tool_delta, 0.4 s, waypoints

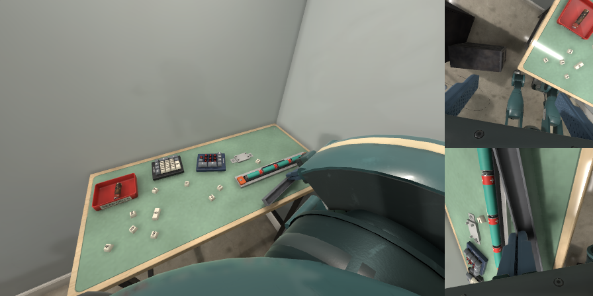R 240 454 371, -38 81 45, 53 59 -61, 1. L -401 191 91, 0 100 0, 77 0 64, 110. Base. Head -39 41. Camera 1307, 0 66 75, 100 0 0

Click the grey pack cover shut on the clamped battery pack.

R501503499532502503499 L500500500 B500500500
